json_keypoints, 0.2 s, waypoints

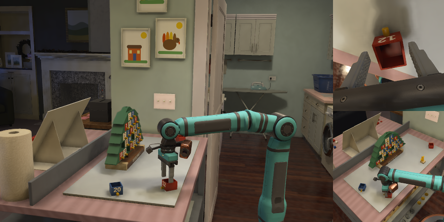R 502 274 68, 0 0 -100, 70 -71 0, 64. Base. Camera 71 1576 638, 31 -93 -19, -95 -32 2
{"arm": {"points": [502.6, 274.8, 188.4, 473.1, 304.4, 68.4, 531.8, 244.6, 68.5]}, "base": [0.0, 0.0, 0.000]}

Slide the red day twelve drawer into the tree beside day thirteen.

{"arm": {"points": [502.9, 275.0, 164.4, 474.7, 302.5, 44.4, 530.2, 246.5, 44.4]}, "base": [-0.1, 0.2, 0.000]}
